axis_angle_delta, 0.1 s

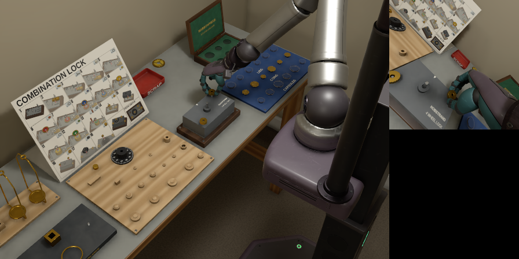R 512 -143 92, 0 0 -100, 99 17 0, 17, tips 15 31 124, 24 63 126, 6 62 125, -10 42 56, -22 41 51. Base. Camera -231 985 1272, 41 -57 -71, -81 -59 0

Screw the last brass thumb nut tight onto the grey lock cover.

position: 0.0 0.0 -0.5; rotation: -0.89 -0.19 0.42 0.1; gripper: 0.3; thumb: 0.2 1.6 -0.5; index: -0.2 -1.0 -0.3; middle: 0.0 -0.7 -0.3; ring: 0.0 0.0 0.0; little: 0.0 0.0 0.0
base: 0.0 0.0 0.0
